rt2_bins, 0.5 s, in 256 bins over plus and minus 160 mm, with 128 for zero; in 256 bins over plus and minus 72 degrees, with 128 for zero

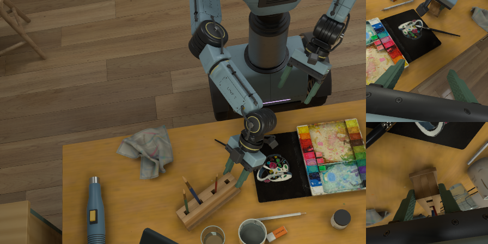R 703 -257 58, 43 -44 -79, 84 52 16, 45. L 487 -34 132, 49 -51 -71, -72 -69 0, 84. Camera 1194 -318 1418, -46 -4 -89, 11 99 -11

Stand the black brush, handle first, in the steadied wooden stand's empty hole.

0 108 140 128 128 127 137 172 128 128 128 128 128 128 60
